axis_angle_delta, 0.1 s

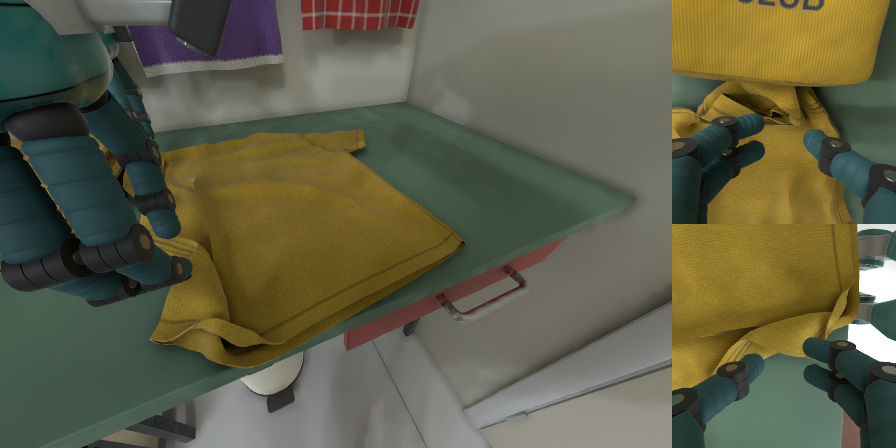R 324 68 929, 1 -1 -100, -99 -12 -1, 29, tips 0 -24 145, 12 22 147, -12 23 147. L 565 157 923, 5 0 -100, 99 14 5, 29, tips 0 23 146, 12 -23 147, -12 -22 146. Base. Head -15 42. Camera 189 -22 1043, 72 -19 -67, -26 -97 0

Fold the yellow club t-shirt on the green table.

right position: -0.7 0.5 0.0; rotation: 0.21 0.52 0.83 0.3; gripper: 2.9; thumb: 0.0 0.0 0.0; index: 0.0 0.0 0.0; middle: 0.0 0.0 0.0
left position: 0.0 0.0 0.0; gripper: 2.9; thumb: 0.0 -0.1 0.0; index: 0.0 0.0 0.0; middle: 0.0 -0.1 0.0
base: 0.0 0.0 0.0
